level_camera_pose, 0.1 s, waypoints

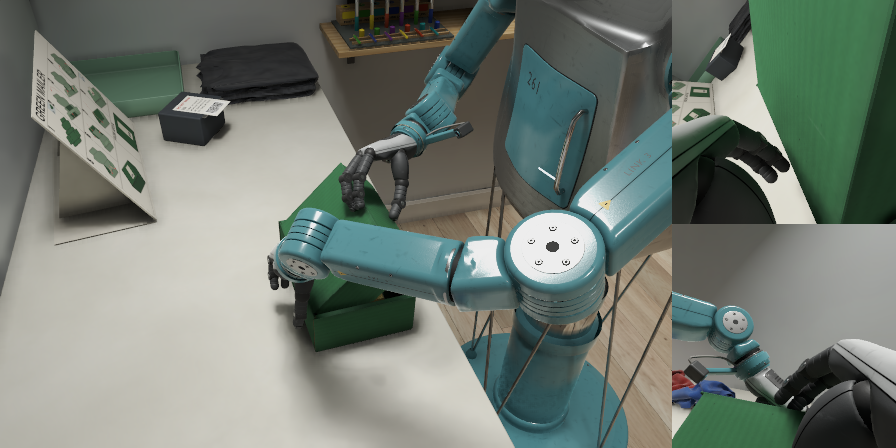R 56 547 730, -13 59 -79, -83 -50 -24, 52, tips 16 13 124, 21 80 126, 4 80 125. L -80 662 643, -12 99 -5, 35 0 -94, 73, tips 15 -3 124, 21 -91 126, 4 -91 125. Base. Camera 722, -1 62 78, 100 1 0
R514637433487559421417450476052t500500500i500500500m500500500 L480665411488599495535500406073t500500500i500500500m500500500 B500500500

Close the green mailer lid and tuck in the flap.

R511645432469558424428434479051t499501501m501500500 L481666412487599495534500406073m500501500 B501500500
